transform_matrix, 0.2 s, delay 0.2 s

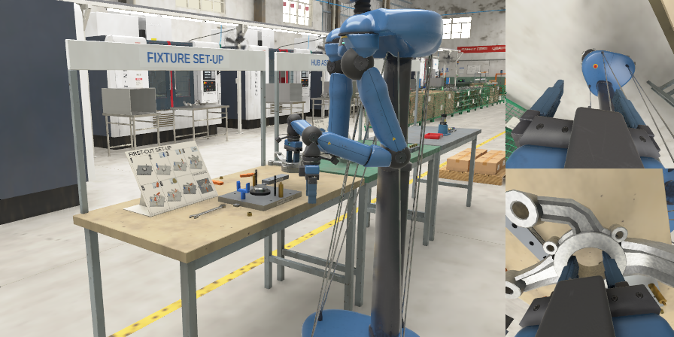R 276 -468 980, 4 -4 -100, -57 82 -5, 47. L 236 225 991, 0 0 -100, 0 -100 0, 94. Base. Camera 373 1862 1432, 5 -98 -20, -100 -5 -1
right matrix: -0.818 -0.575 0.035 0.276 -0.576 0.817 -0.042 -0.468 -0.004 -0.055 -0.998 0.980; gripper: 0.047
left matrix: 1.000 0.001 -0.001 0.236 0.001 -1.000 0.002 0.225 -0.001 -0.002 -1.000 0.991; gripper: 0.094
base: 0.000 0.000 0.000

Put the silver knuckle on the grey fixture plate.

right matrix: -0.612 -0.789 0.050 0.298 -0.791 0.610 -0.052 -0.440 0.011 -0.072 -0.997 0.998; gripper: 0.087
left matrix: 1.000 0.001 0.000 0.235 0.001 -1.000 0.001 0.226 0.000 -0.001 -1.000 0.991
